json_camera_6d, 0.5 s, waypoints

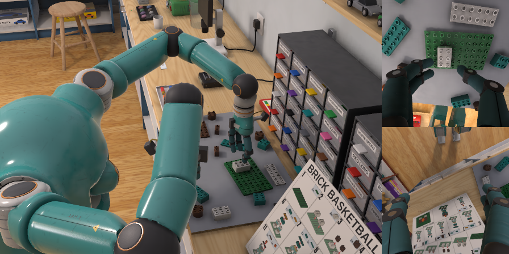R -11 146 985, 1 82 57, 18 -56 81, 126, tips 0 -75 146, 12 74 147, -12 74 147. L 153 80 1421, 1 83 56, 32 53 -78, 41, tips 0 30 145, 12 -28 146, -12 -28 146. Base. Camera 955, -1 -82 -57
{"right": {"position": [-0.011, 0.146, 0.985], "rotation": [-0.984, -0.096, 0.151, 0.179, -0.565, 0.806], "gripper": 0.126, "thumb": [0.000, -0.075, 0.146], "index": [0.012, 0.074, 0.147], "middle": [-0.012, 0.074, 0.147]}, "left": {"position": [0.153, 0.080, 1.421], "rotation": [0.947, -0.187, 0.261, 0.321, 0.533, -0.783], "gripper": 0.041, "thumb": [0.000, 0.030, 0.145], "index": [0.012, -0.028, 0.146], "middle": [-0.012, -0.028, 0.146]}, "base": [0.000, 0.000, 0.000]}

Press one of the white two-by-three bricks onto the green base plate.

{"right": {"position": [-0.011, 0.146, 0.985], "rotation": [-0.984, -0.096, 0.151, 0.179, -0.565, 0.806], "gripper": 0.126, "thumb": [0.000, -0.075, 0.146], "index": [0.012, 0.074, 0.147], "middle": [-0.012, 0.074, 0.147]}, "left": {"position": [0.159, 0.083, 1.427], "rotation": [0.947, -0.190, 0.258, 0.320, 0.533, -0.783], "gripper": 0.041, "thumb": [0.000, 0.030, 0.145], "index": [0.012, -0.029, 0.146], "middle": [-0.012, -0.029, 0.146]}, "base": [0.000, 0.000, 0.000]}
